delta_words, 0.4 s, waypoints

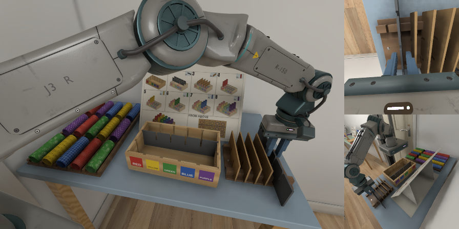R 312 361 347, 0 100 0, -98 0 19, 18. Camera 427, 0 54 84, 100 1 0

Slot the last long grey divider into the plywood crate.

R down 5
